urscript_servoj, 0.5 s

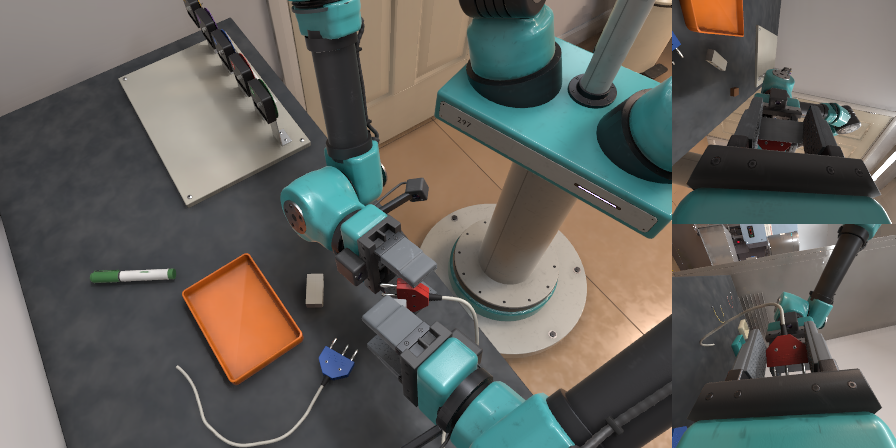R joints -7 45 120 -80 -78 98, 597 36 182, 10 98 18, -8 -17 98, 47. L joints -3 47 77 63 76 147, 666 42 193, -10 -98 -17, -8 -16 98, 50. Camera 810 152 720, -34 -39 -86, -67 74 -7
servoj([-0.1191, 0.7896, 2.1027, -1.3930, -1.3544, 1.7179]) # right
rq_move(127) # right
servoj([-0.0593, 0.8117, 1.3467, 1.0996, 1.3322, 2.5727]) # left
rq_move(120) # left

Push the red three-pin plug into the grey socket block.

servoj([-0.2057, 0.8035, 2.0838, -1.2998, -1.3440, 1.7165]) # right
rq_move(154) # right
rq_move(147) # left
